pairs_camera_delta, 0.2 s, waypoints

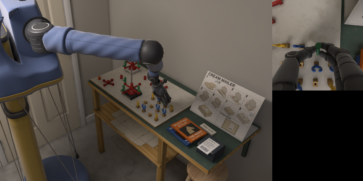R 194 75 2055, 33 64 69, 64 38 -66, 7, tips 0 -15 177, 15 15 178, -15 15 178. Base. Camera 1300, -1 -82 -57

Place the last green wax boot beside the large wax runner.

position x=-4 y=-27 z=-11 rotation rx=+1.1 ry=+3.4 rz=+5.6 grip=-7 thumb thumb_x=+0 thumb_y=+12 thumb_z=-5 index index_x=+0 index_y=-10 index_z=-3 middle middle_x=+0 middle_y=-6 middle_z=-2 | base forward=+0 left=+0 turn_left=+0.0
